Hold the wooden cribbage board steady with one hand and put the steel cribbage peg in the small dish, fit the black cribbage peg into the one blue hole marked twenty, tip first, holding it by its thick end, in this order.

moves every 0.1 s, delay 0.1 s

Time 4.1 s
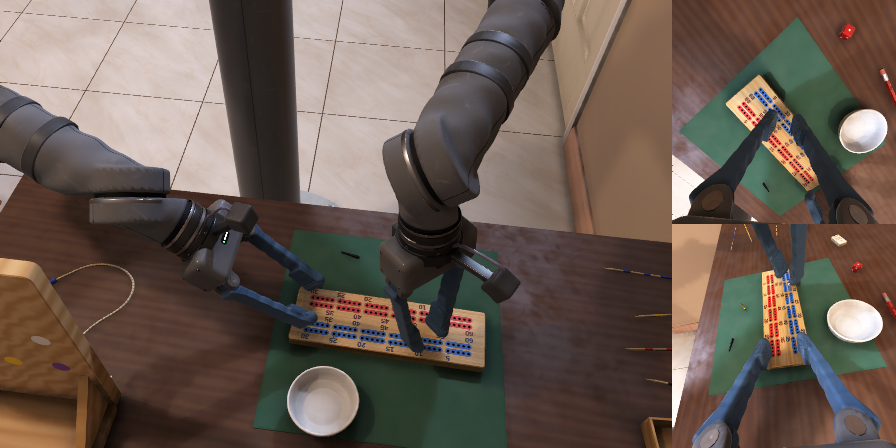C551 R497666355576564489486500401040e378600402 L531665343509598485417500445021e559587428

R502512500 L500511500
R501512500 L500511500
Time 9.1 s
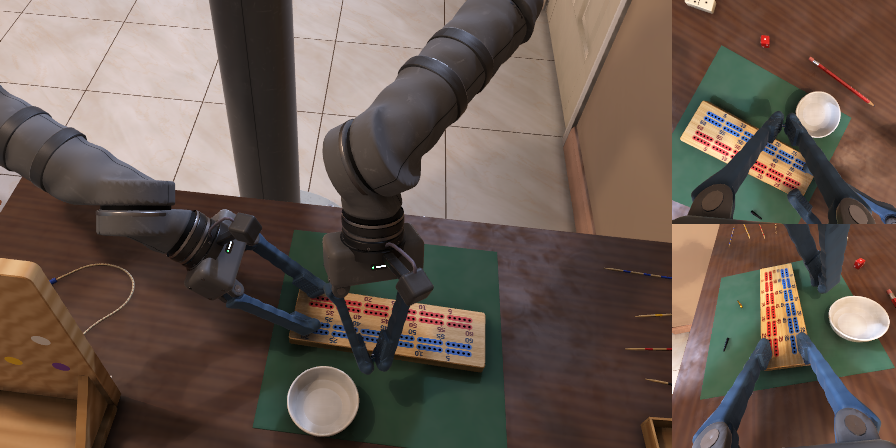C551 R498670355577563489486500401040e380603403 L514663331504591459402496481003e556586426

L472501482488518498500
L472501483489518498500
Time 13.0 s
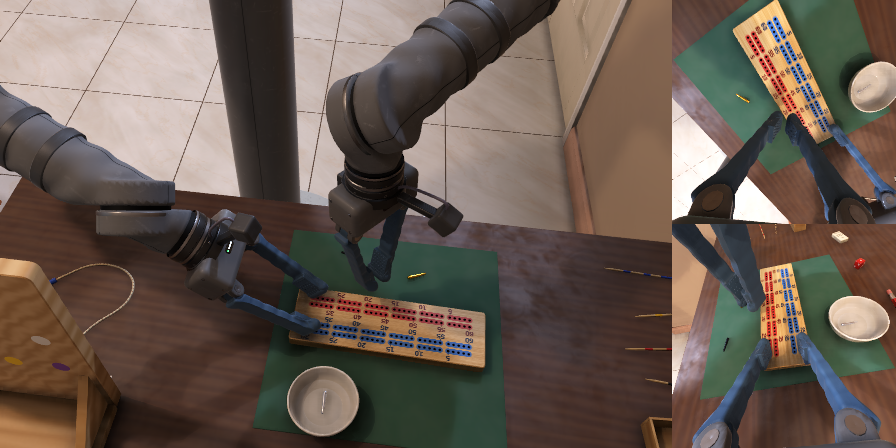C551 R498670355577563489486500401040e380603403 L515662364504600493430498429006e567581430

L484526540504471503500
L488523528502479501500
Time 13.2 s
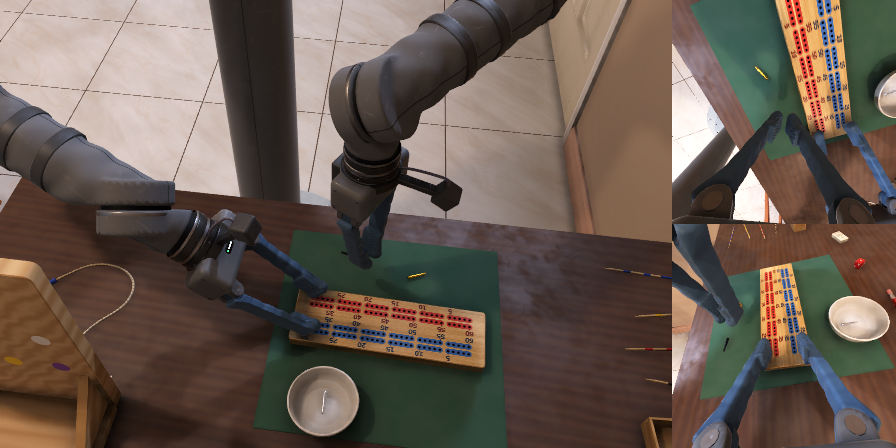C551 R498670355577563489486500401040e380603403 L513666374501600498447499415006e571585433

L493514515501488500500
hold
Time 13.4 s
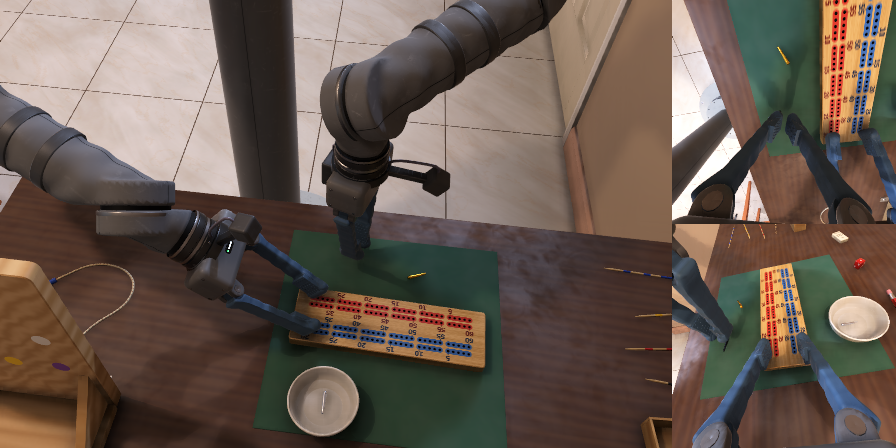C551 R498670355577563489486500401040e380603403 L511669379500600499458499409006e571589434

hold
hold
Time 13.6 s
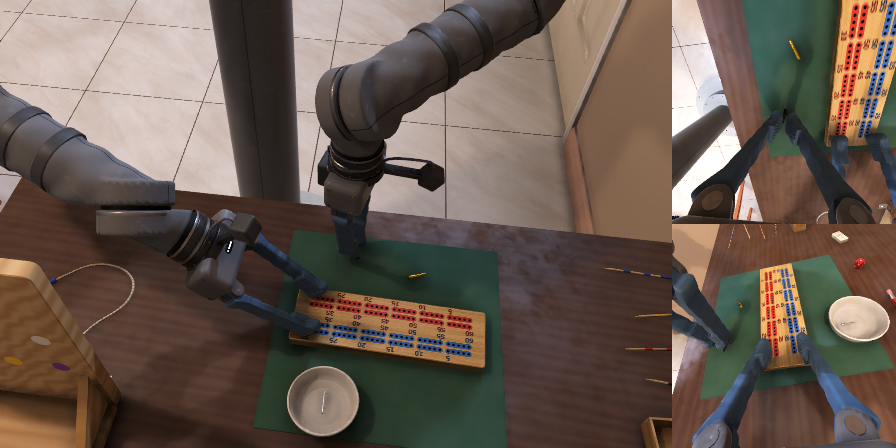C551 R498670355577563489486500401040e380603403 L509672381500600499464500407006e571590435

hold
L499509500e498509502
L497516500
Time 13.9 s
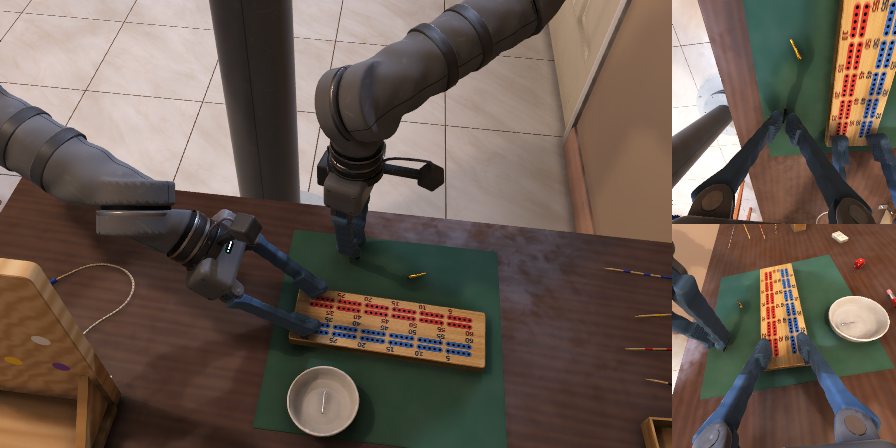C551 R498670355577563489486500401040e380603403 L509672381500600500464500407006e571590435

L497517500
L498511500
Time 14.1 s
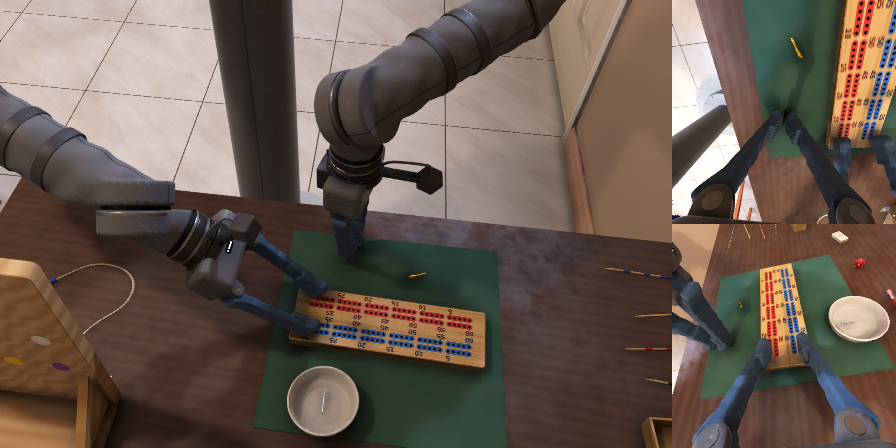C551 R498670355577563489486500401040e380603403 L509674382500600500464500407006e571592435

L501506503500501500500
L503503507500502501500
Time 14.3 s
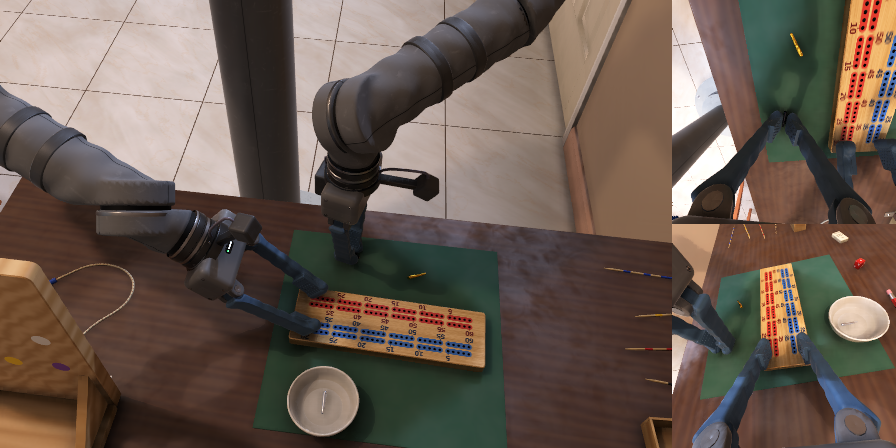C551 R498670355577563489486500401040e380603403 L509676381500600500464500407006e570594435

L504502512500504500500
L504502516500504500500
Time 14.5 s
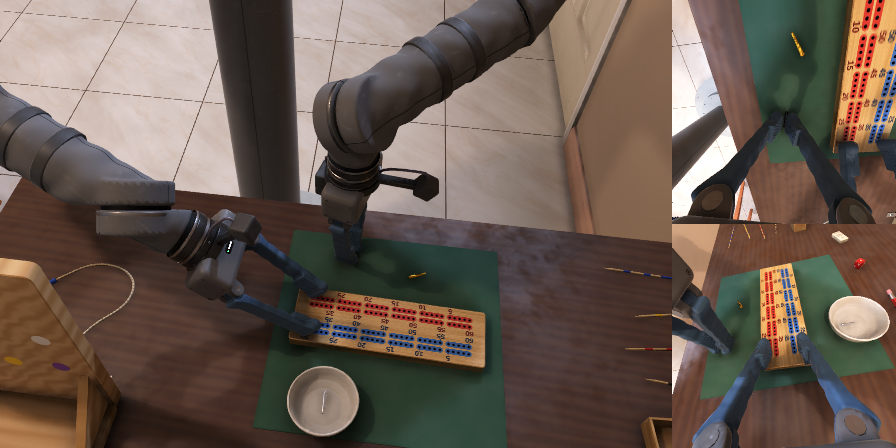C551 R498670355577563489486500401040e380603403 L509677382500600500463500407005e571594436

L505502517501500500500
L507502515501495500500
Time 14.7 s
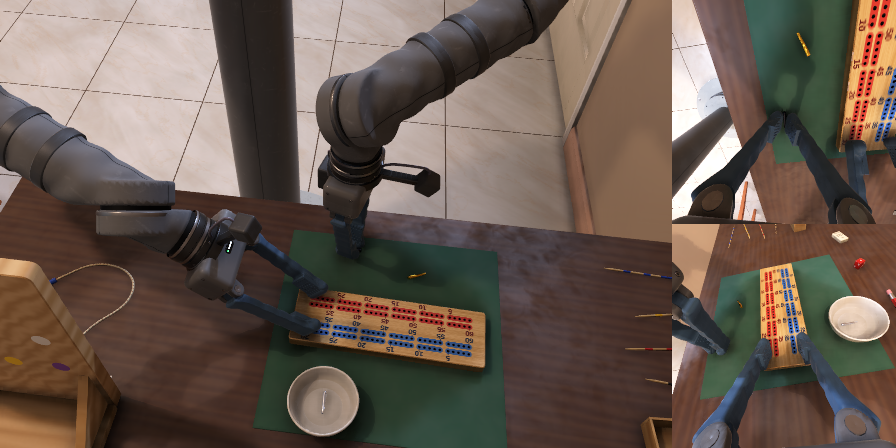C551 R498670355577563489486500401040e380603403 L509677385500600499461499408006e573594437

L511502513501488500500
L513502511501484500500
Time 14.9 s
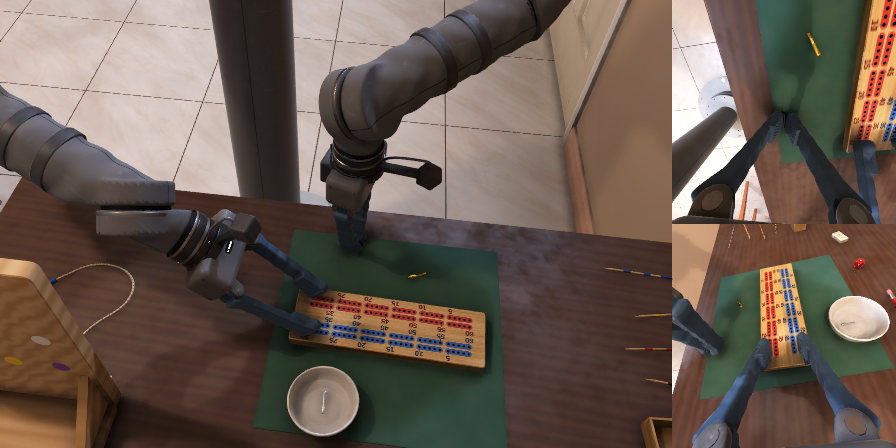C551 R498670355577563489486500401040e380603403 L510677388500600499463499407005e575594439

L512503510501483500500
L508503510501483500500
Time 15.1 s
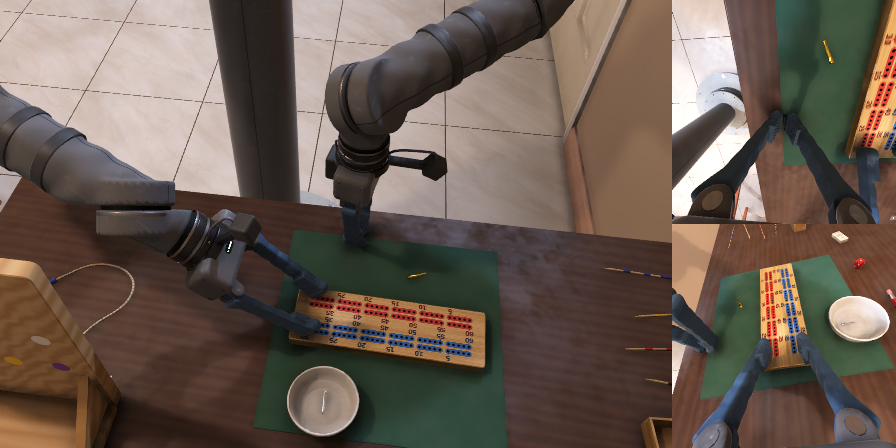C551 R498670355577563489486500401040e380603403 L512677390500600499471499404006e577594440

L503504511500483500500
L499504512501483499500
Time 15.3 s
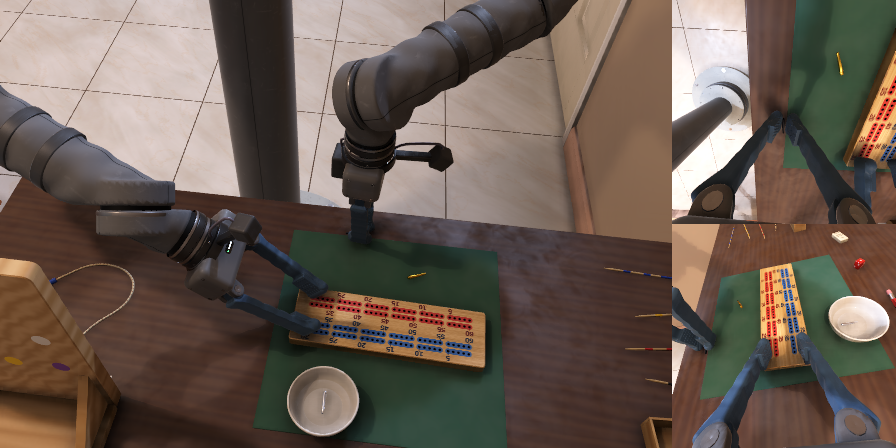C551 R498670355577563489486500401040e380603403 L513677391499600499481499402006e579595442

L494504512501486499500
L488502509501490500500
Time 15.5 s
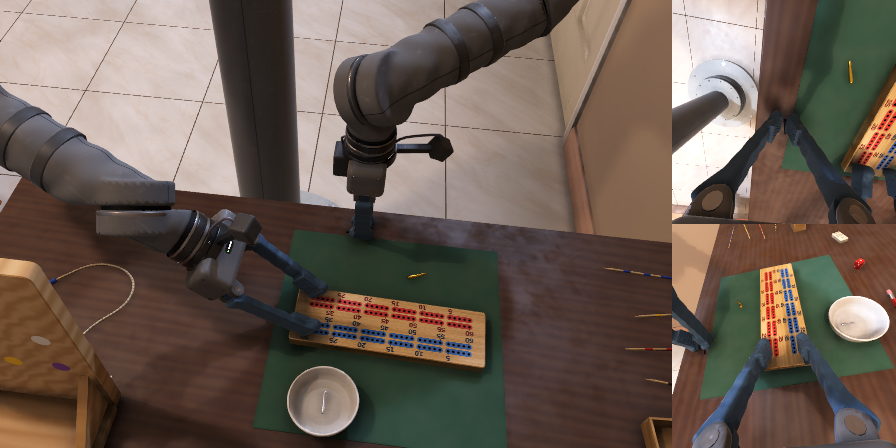C551 R498670355577563489486500401040e380603403 L514677393500600499489499401006e579596443

L484502510
L486502510500500501500
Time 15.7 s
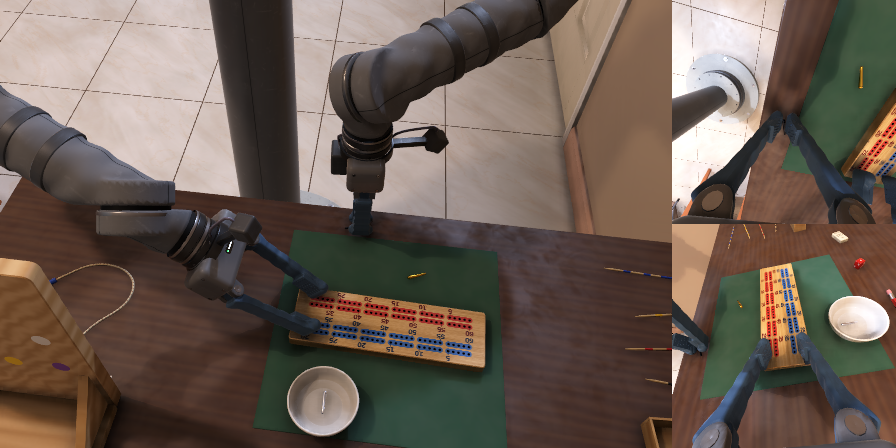C551 R498670355577563489486500401040e380603403 L512677395500600500499500400005e579597443

L490502513500507500500
L493502516500512500500
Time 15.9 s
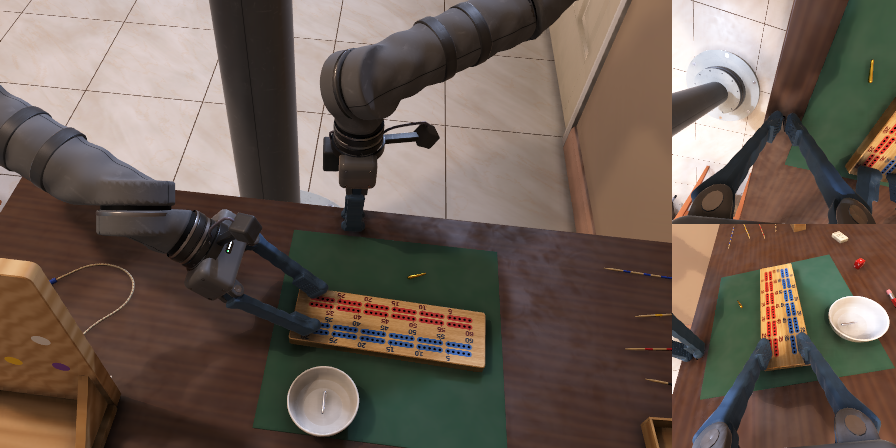C551 R498670355577563489486500401040e380603403 L510677397500600500500500400005e578598443

L496502515501513500500
L498502512501510501500
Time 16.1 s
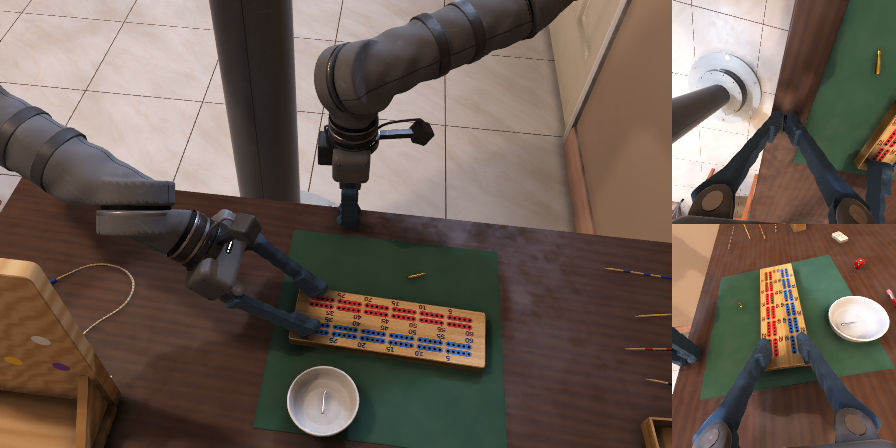C551 R498670355577563489486500401040e380603403 L508677399500600499493499400005e578597443

L499502506501506501500
hold
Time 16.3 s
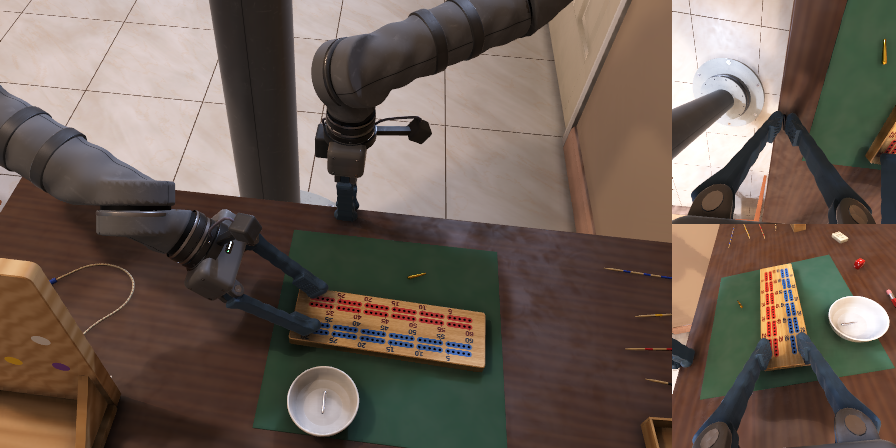C551 R498670355577563489486500401040e380603403 L508677402500600499486499401005e579597443

hold
hold
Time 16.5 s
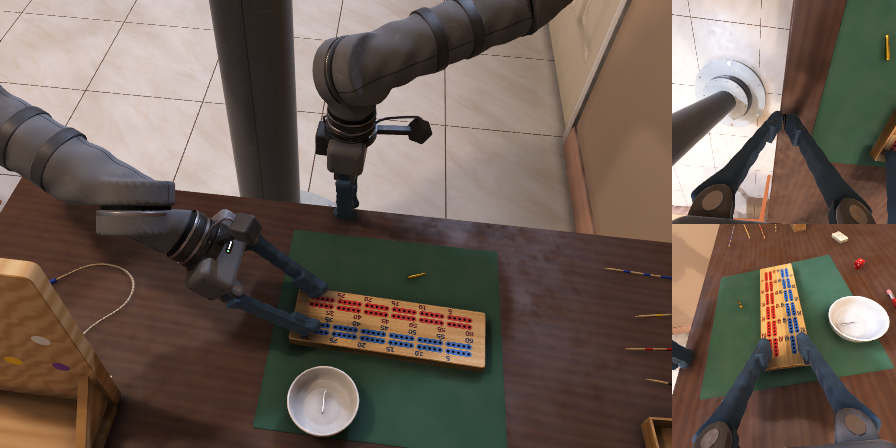C551 R498670355577563489486500401040e380603403 L508677403500600500484500401006e579597444

L499502500500498504500e505508508
L499501500500496508500e511512516
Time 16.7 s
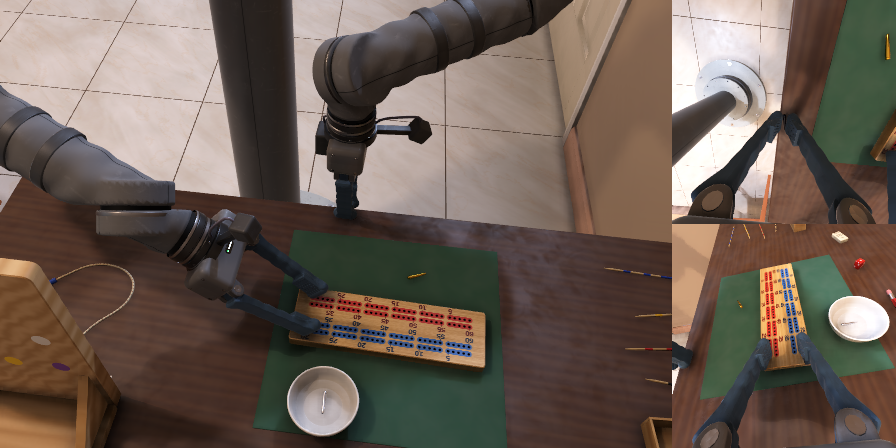C551 R498670355577563489486500401040e380603403 L508677403500600500484500401006e579597444

L498501500500494514500
L498500499501492518500
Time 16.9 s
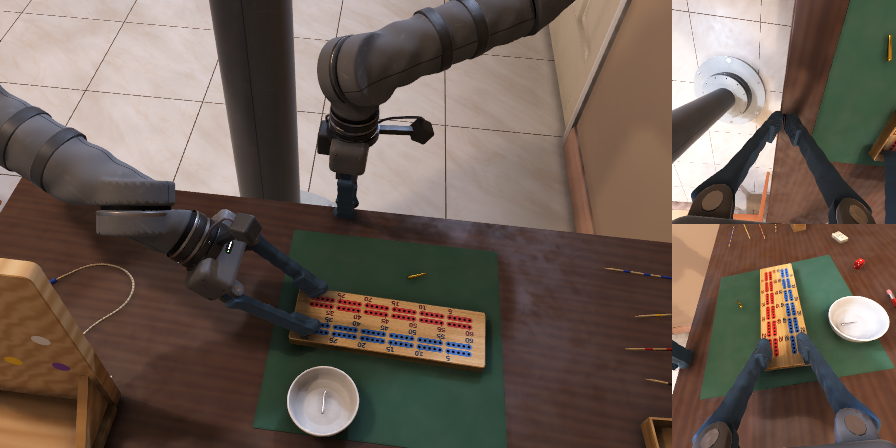C551 R498670355577563489486500401040e380603403 L508677403496600499486499401006e581599446

L498500499501491521500
L498500499501490522500
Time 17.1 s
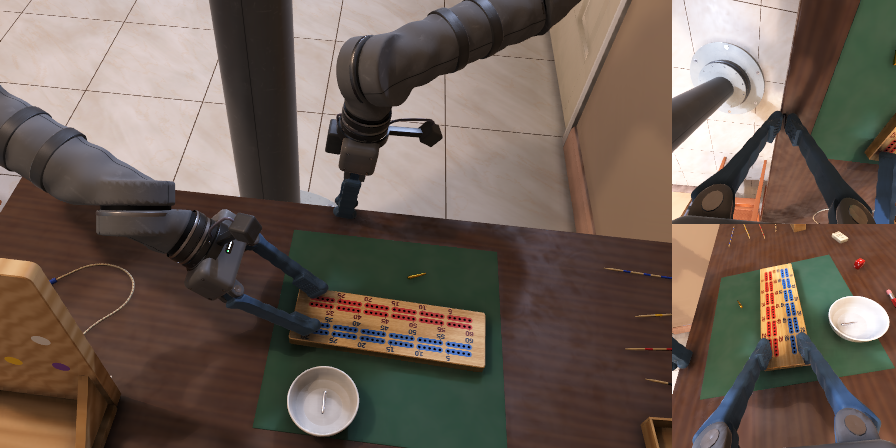C551 R498670355577563489486500401040e380603403 L507677403489599499489498401005e584601451

L498499499502491522500
L498499499502492522500
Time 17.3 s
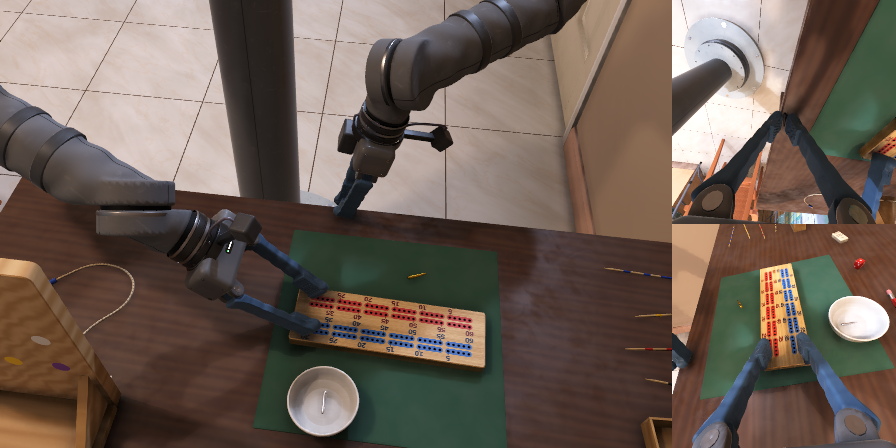C551 R498670355577563489486500401040e380603403 L507676403473596498497497400006e588604457

L498499499502494522500
L499499499501496522500
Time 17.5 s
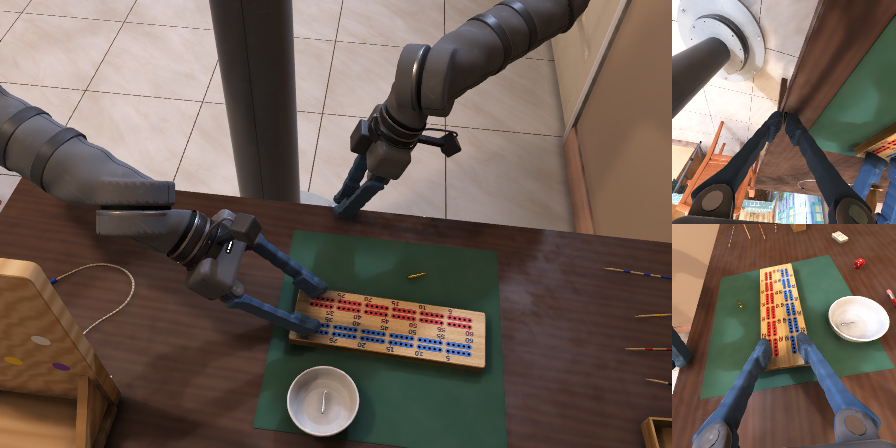C551 R498670355577563489486500401040e380603403 L506676403460592498502499400006e591607463

L500499500500497523500
L501500500499497523500
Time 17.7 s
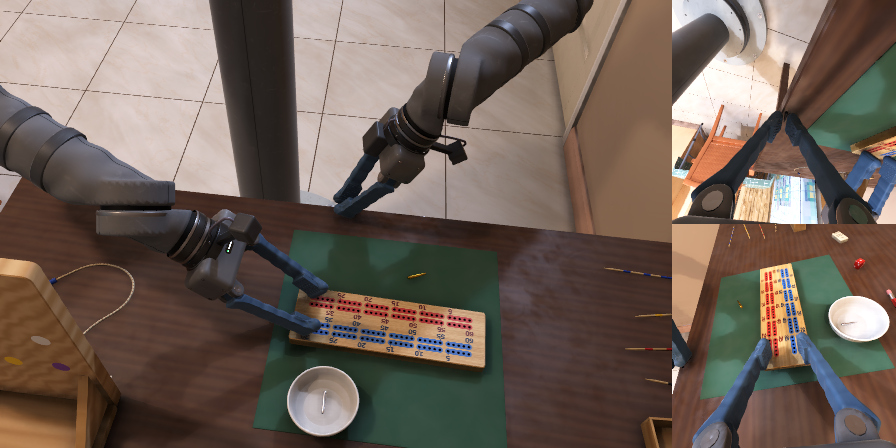C551 R498670355577563489486500401040e380603403 L506676403448585497505500400006e592610469

L501500501499497523500
L501500501498497523500
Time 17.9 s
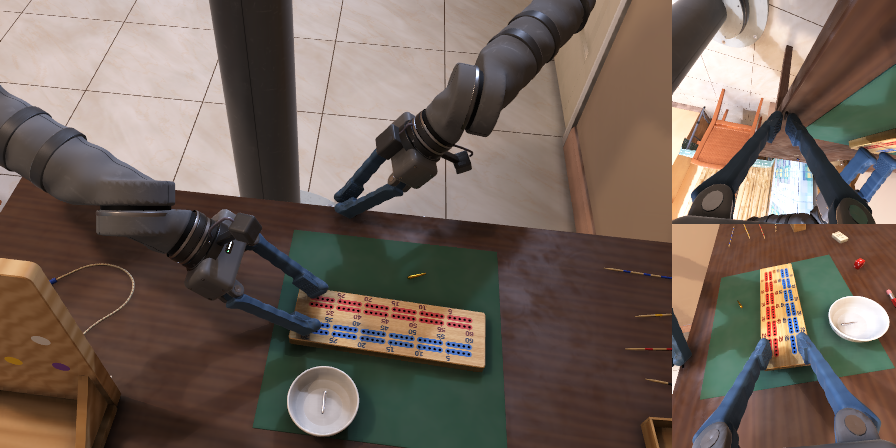C551 R498670355577563489486500401040e380603403 L506675403436577496506500400006e594613474

L501499500498497523500
L501500500498497523500
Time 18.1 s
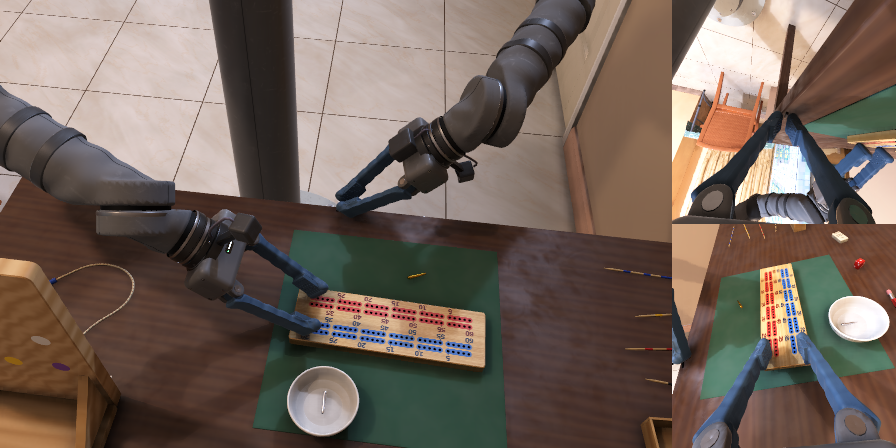C551 R498670355577563489486500401040e380603403 L506675403426567494508500400006e594616479

L501500501498497523500
L501500501497497521500
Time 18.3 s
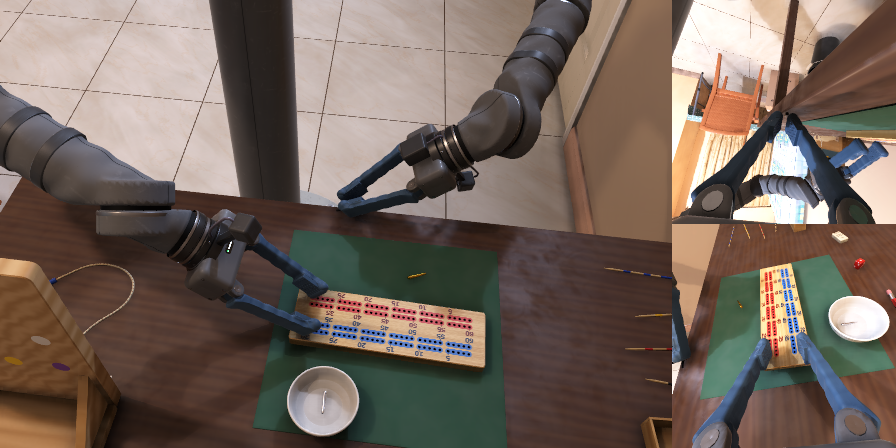C551 R498670355577563489486500401040e380603403 L506674403419558492509500400006e593619483

L501501502492498514500
L500502502486498506500
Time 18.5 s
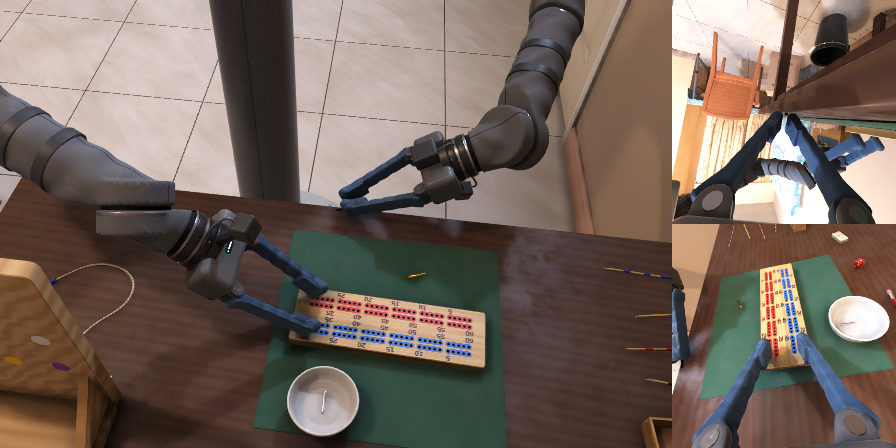C551 R498670355577563489486500401040e380603403 L507674403410542489511499401006e591623486

L500503502481498501500
L499504502478498498500
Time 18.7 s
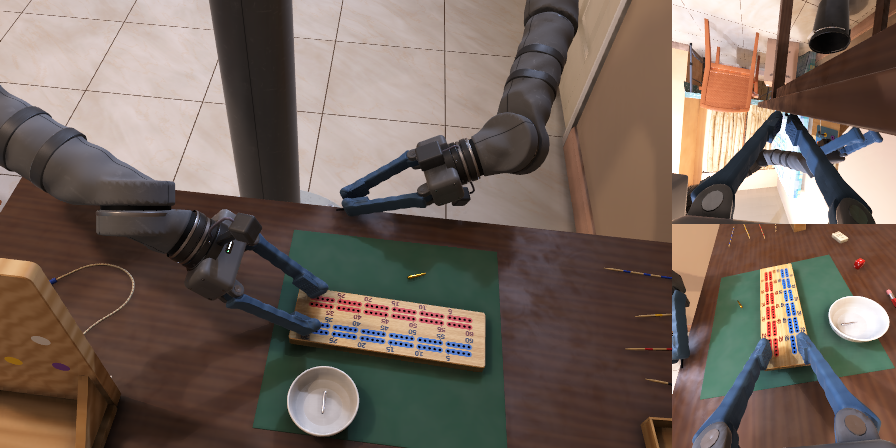C551 R498670355577563489486500401040e380603403 L507674404408536485513492401006e590625489

L500504502477498497500
L500504502477499496500
